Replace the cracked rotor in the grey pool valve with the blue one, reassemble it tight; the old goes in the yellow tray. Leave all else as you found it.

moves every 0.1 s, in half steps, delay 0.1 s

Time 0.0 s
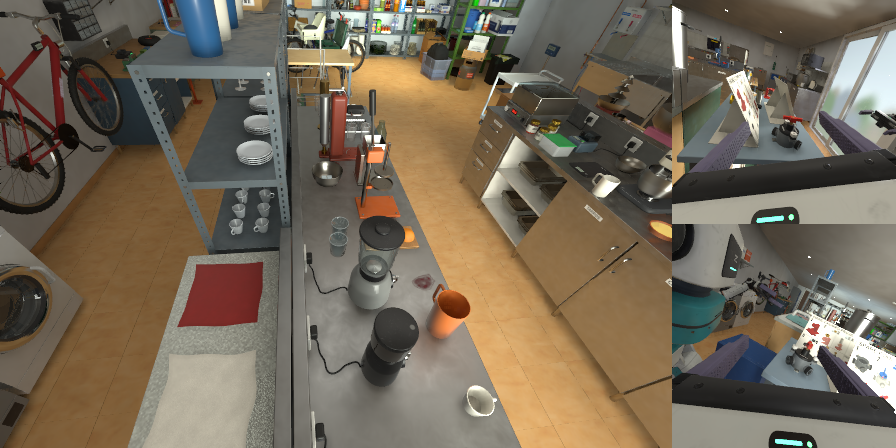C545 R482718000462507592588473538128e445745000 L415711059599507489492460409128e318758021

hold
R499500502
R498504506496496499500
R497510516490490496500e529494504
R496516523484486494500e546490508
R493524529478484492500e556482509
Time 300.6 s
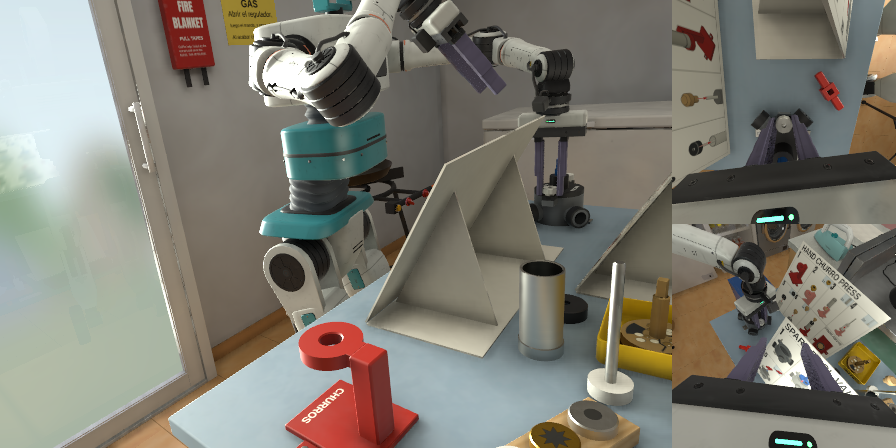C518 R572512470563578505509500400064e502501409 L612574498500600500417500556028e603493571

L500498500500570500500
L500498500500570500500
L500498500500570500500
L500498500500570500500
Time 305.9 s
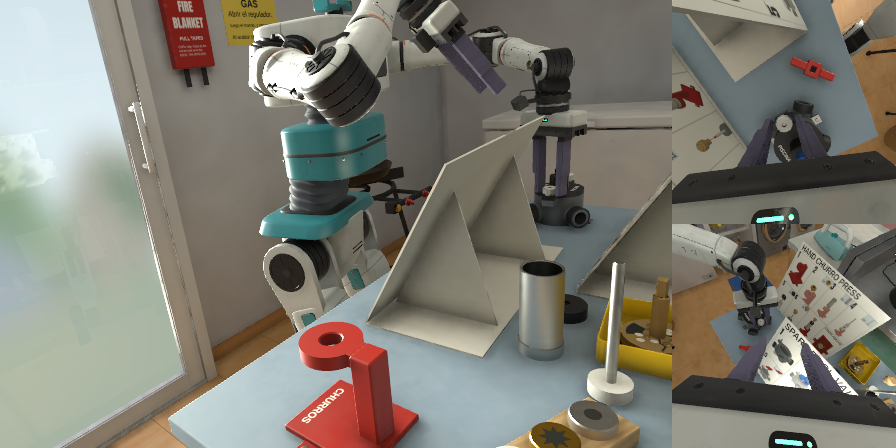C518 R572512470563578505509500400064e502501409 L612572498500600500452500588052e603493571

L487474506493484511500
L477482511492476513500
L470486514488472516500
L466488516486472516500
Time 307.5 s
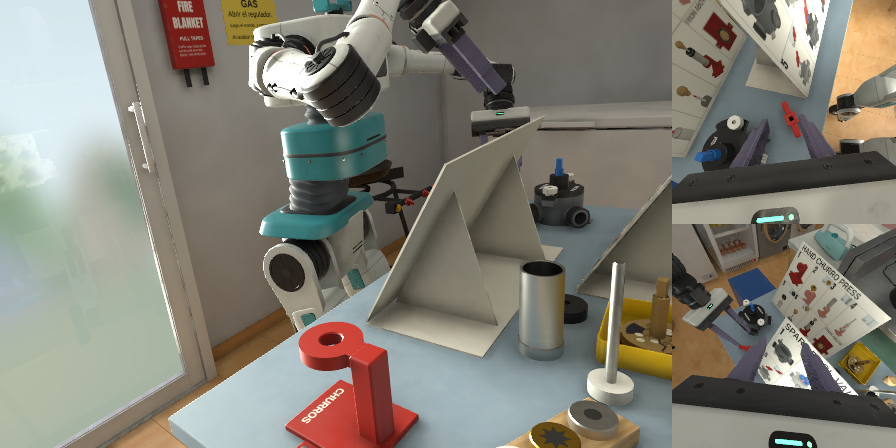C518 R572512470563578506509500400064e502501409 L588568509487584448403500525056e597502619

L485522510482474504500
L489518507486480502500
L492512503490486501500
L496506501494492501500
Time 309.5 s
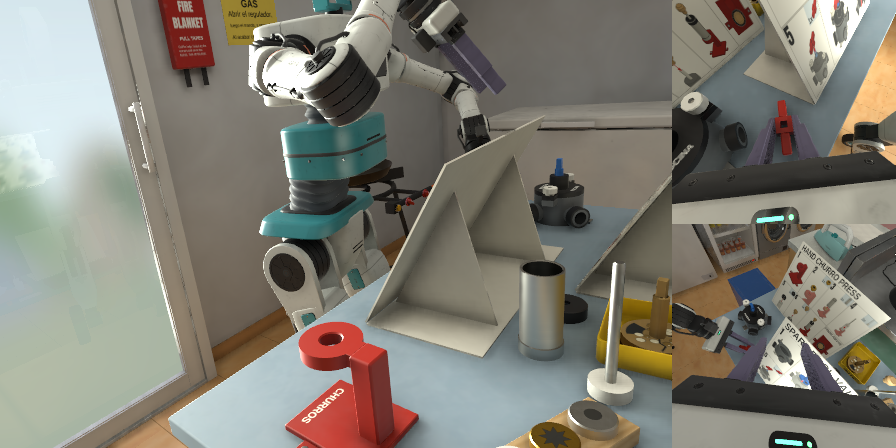C518 R572512470563578505509500400064e502501409 L584590503498574433400500503029e593518619

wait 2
L502480500500496500500
L506458501500490500500
L518442502500480500500
L531436502500470498500e501488508
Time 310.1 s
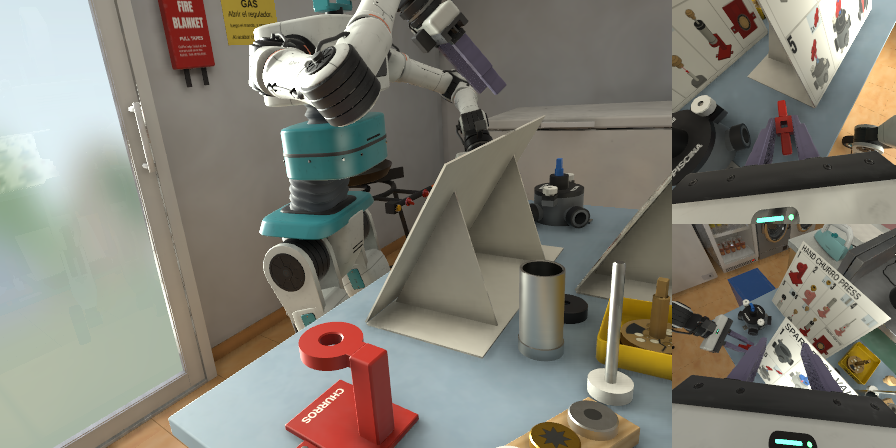C518 R572512470563578506509500400064e502501409 L585586503500574433400500499029e592517620

L541436505500466500500
L549438506500464500500
L553440505500464500500
L557442505500464500500
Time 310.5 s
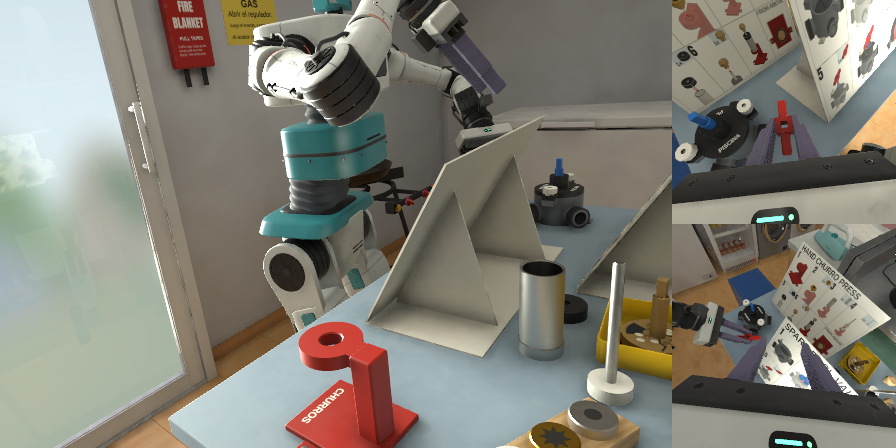C518 R572512470563578506509500400064e502501409 L593571504517575436403500474029e593514622

L559446507500464500500
L562450508500464500500
L564452510500464500500e515480478
L566454510500466498500
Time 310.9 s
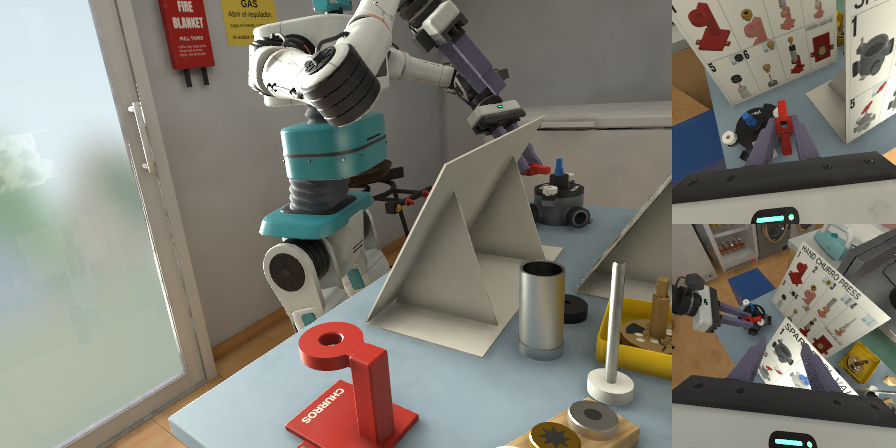C518 R572512470563578505509500400064e502501409 L607559506534575443414499448029e595512618

L562464510500468498500
L556476509500472500500
L541494507500480500500
L521508503500486500500
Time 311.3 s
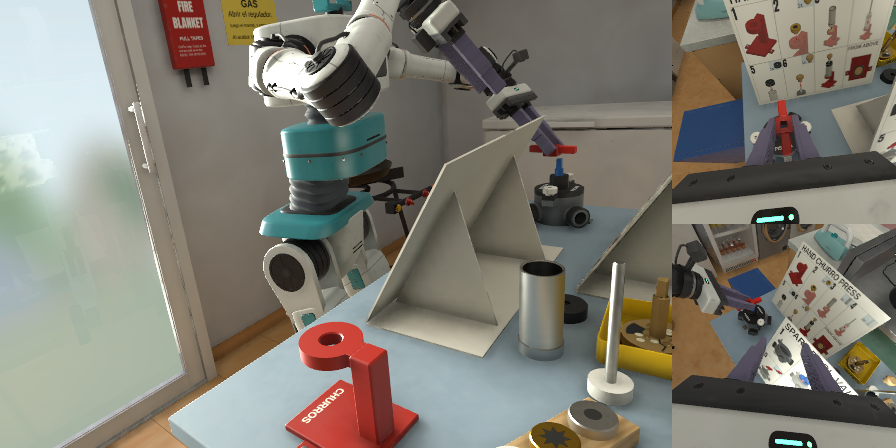C518 R572512470563578505509500400064e502501409 L620551508547575453430500429029e598509614

L508508501
hold
hold
hold
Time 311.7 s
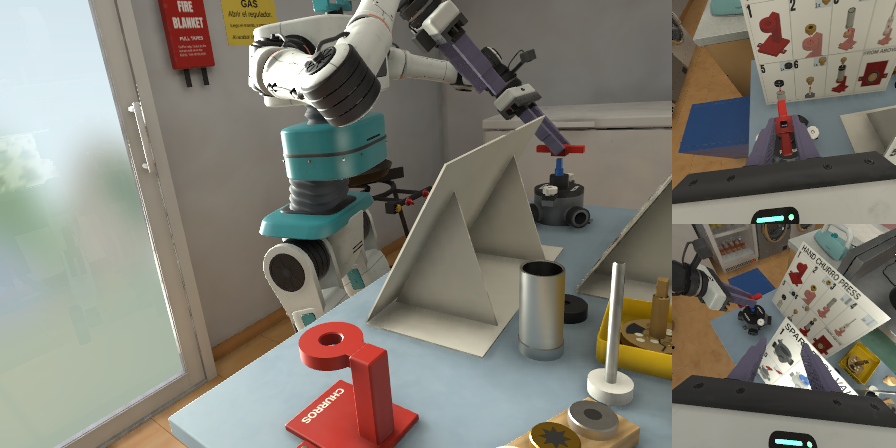C518 R572512470563578505509500400064e502501409 L623552508550575456434500425029e598509612

L500504500
L500508502502502500500
L500510502
L500512500500502500500
L500512500
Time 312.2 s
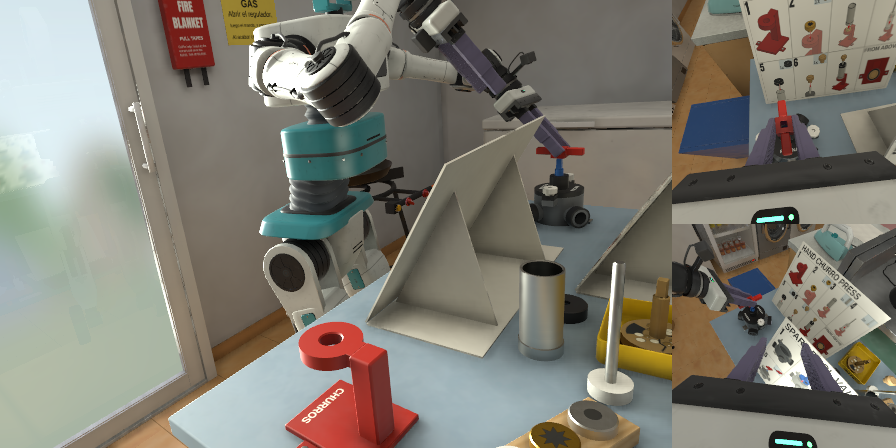C518 R572512470563578506509500400064e502501409 L623554509550575456434500425029e598510613

L500510500
L500510500
L500510500
L500512500
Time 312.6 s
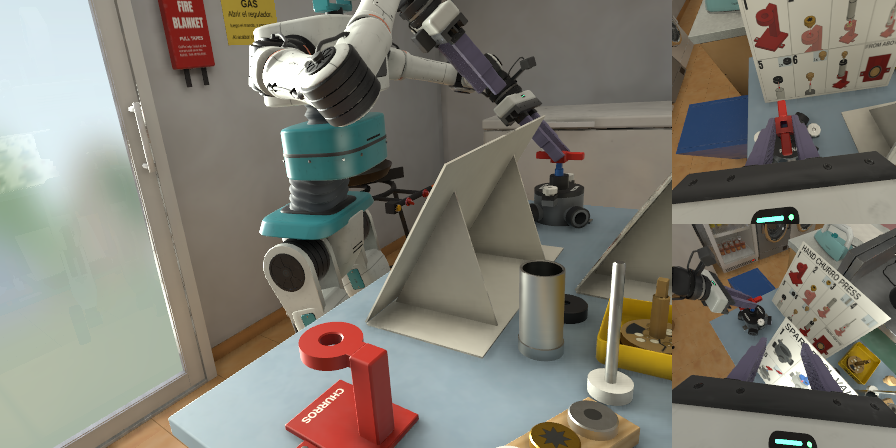C518 R572512470563578505509500400064e502501409 L623556509549575456433500426029e598511613

L500512500
L500510500
L500510500
L500510500
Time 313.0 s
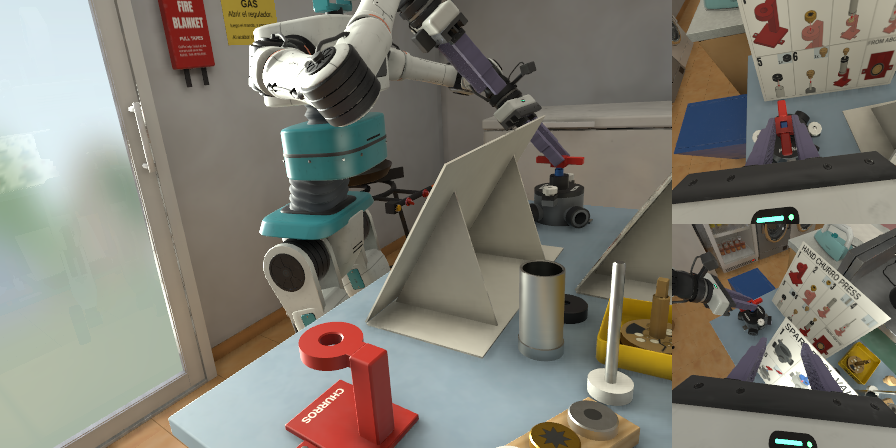C518 R572512470563578505509500400064e502501409 L623559509549575456433500426029e597512613

hold
hold
L498504500500500500527
hold
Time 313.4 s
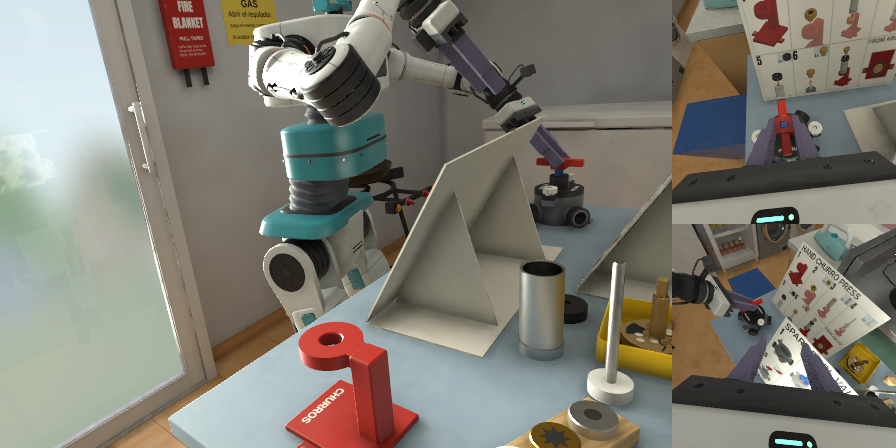C518 R572512470563578505509500400064e502501409 L623560508550574455433500426029e597513613

hold
hold
hold
hold
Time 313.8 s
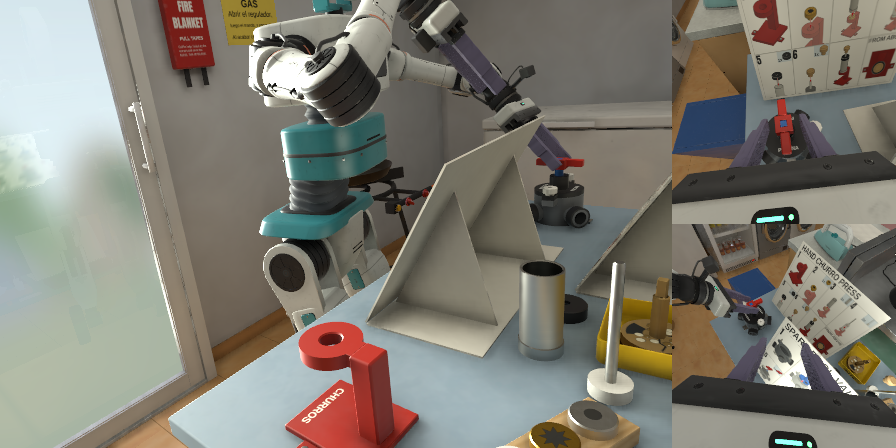C518 R572512470563578505509500400064e502501409 L623560509550575455433500426056e597513613

L500494500
L495480505
L487466512500500500534
L480448519e504468512
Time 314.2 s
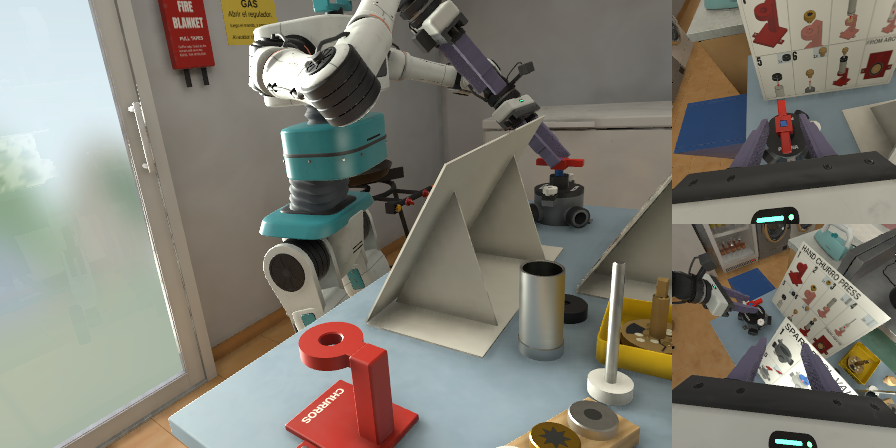C518 R572512470563578506509500400064e502501409 L622557509549575455433500426056e597512614

L476436521
L475428523
L473424526
L473426524
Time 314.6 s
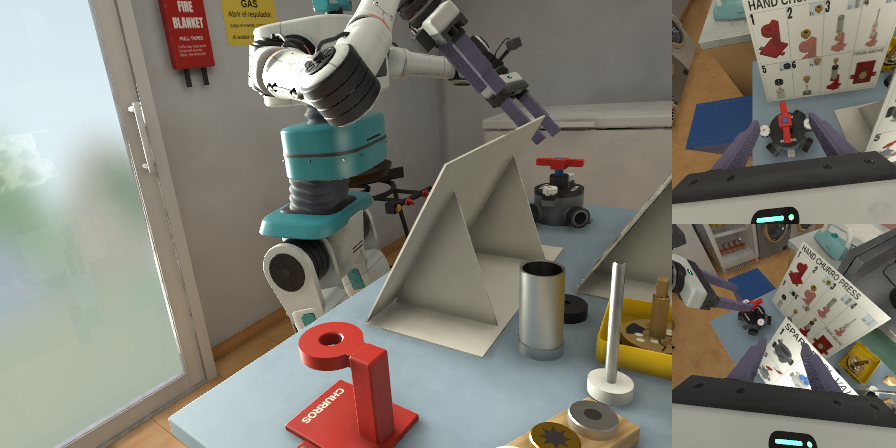C518 R572512470563578506509500400064e502501409 L617543514550574455433500426090e597505617

L475432521
L482448516
L487468512
L495486505
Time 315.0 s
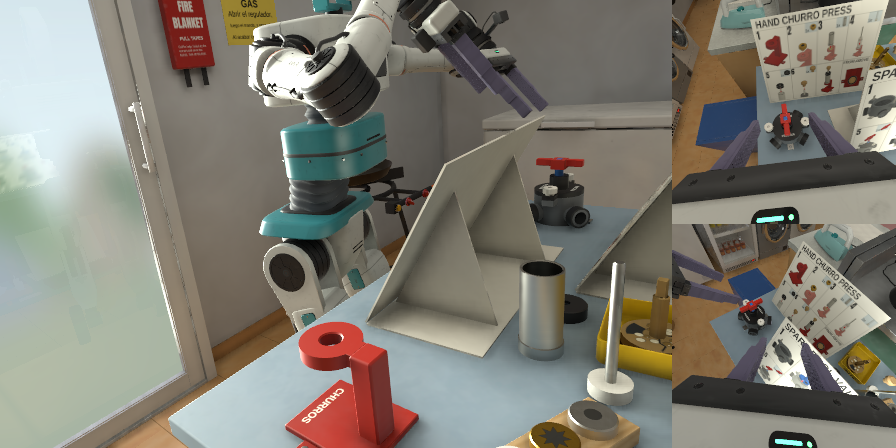C518 R572512470563578506509500400064e502501409 L612529519550574455433500426090e598499619

hold
hold
L500500500
hold
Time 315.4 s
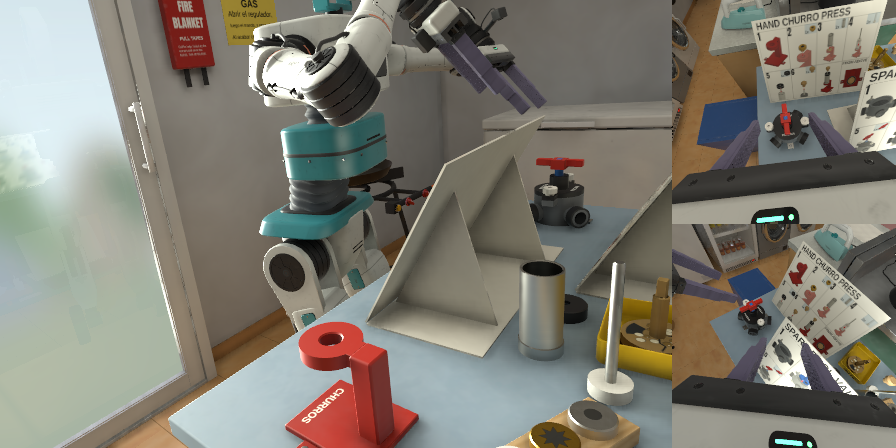C518 R572512470563578505509500400064e502501409 L611528519549575455433500426090e598498619

hold
hold
hold
hold
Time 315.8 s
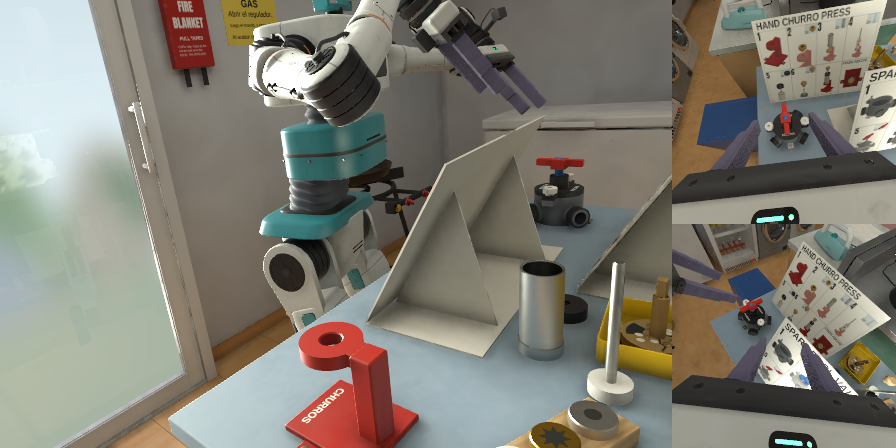C518 R572512470563578505509500400064e502501409 L611528519549575455433500426090e598498619

done
